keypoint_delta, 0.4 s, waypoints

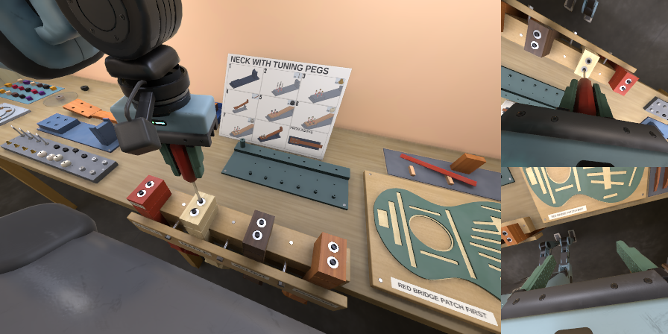R 404 146 -38, 0 100 0, 94 0 -34, 110. L -105 229 202, -1 100 0, -99 -1 11, 26. Base. Head 20 48. Camera 448, 0 74 67, 100 0 0

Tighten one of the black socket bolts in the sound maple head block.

R500500500500499499500499499 L501499500531500481470500518 B500501500 E500500
